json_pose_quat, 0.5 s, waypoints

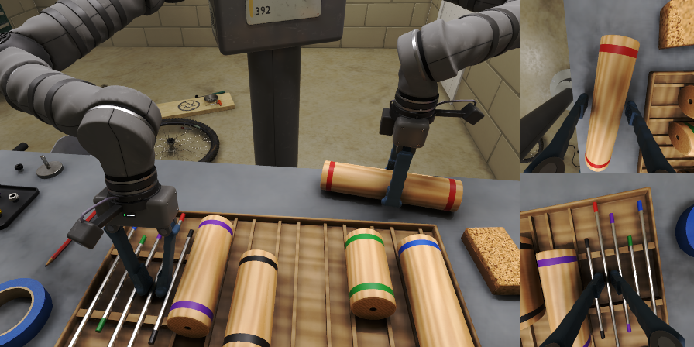R 585 -348 25, 22 -8 -97, -34 -94 0, 13. L 486 107 35, 0 0 -100, 86 -50 0, 76. Camera 912 -232 475, -76 14 -63, 22 97 -5
{"right": {"position": [0.585, -0.348, 0.025], "rotation": [0.021, 0.978, -0.171, 0.118], "gripper": 0.013}, "left": {"position": [0.486, 0.107, 0.035], "rotation": [0.002, 0.867, 0.498, -0.001], "gripper": 0.076}}

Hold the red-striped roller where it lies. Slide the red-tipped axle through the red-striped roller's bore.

{"right": {"position": [0.585, -0.348, 0.024], "rotation": [0.021, 0.978, -0.171, 0.120], "gripper": 0.002}, "left": {"position": [0.486, 0.107, 0.034], "rotation": [0.003, 0.867, 0.498, -0.001], "gripper": 0.039}}
